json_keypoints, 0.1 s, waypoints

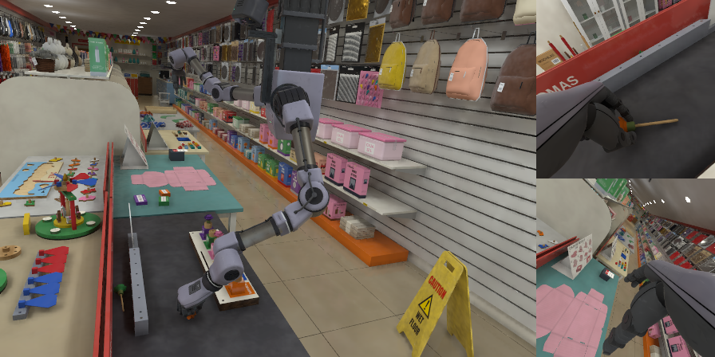R 541 -746 610, -6 -20 -98, 15 -97 19, 96, tips 15 -12 123, 26 105 124, 5 106 125, -16 106 122, -40 102 103. L 347 483 22, 2 -25 -97, -99 -12 1, 8, tips 15 -29 124, 22 -60 126, 5 -43 74, -11 -40 66, -27 -38 60. Base. Camera 277 1439 745, -14 -95 -28, -99 12 8
{"right": {"points": [548.2, -722.6, 726.9, 531.8, -690.2, 598.7, 549.3, -802.7, 620.4], "thumb": [15.0, -12.1, 123.1], "index": [25.9, 105.4, 124.4], "middle": [5.0, 106.3, 125.3], "ring": [-16.1, 106.2, 121.7], "little": [-39.7, 102.0, 103.2]}, "left": {"points": [344.3, 512.4, 138.3, 333.2, 481.0, 22.2, 361.0, 484.2, 22.0], "thumb": [15.0, -28.6, 124.4], "index": [21.5, -59.6, 126.1], "middle": [5.0, -43.5, 73.8], "ring": [-11.3, -40.3, 66.3], "little": [-27.0, -37.5, 59.9]}, "base": [0.0, 0.0, 0.000]}

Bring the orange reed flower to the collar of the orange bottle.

{"right": {"points": [548.3, -722.6, 726.9, 531.6, -690.2, 598.7, 549.3, -802.8, 620.4], "thumb": [15.0, -12.0, 123.1]}, "left": {"points": [344.2, 511.8, 136.7, 337.2, 481.7, 20.3, 357.0, 483.7, 20.3], "thumb": [15.0, -32.7, 124.4], "index": [20.5, -53.1, 125.6], "middle": [5.0, -43.5, 75.3], "ring": [-11.2, -40.4, 66.3], "little": [-27.0, -37.6, 60.5]}, "base": [0.0, 0.1, 0.000]}
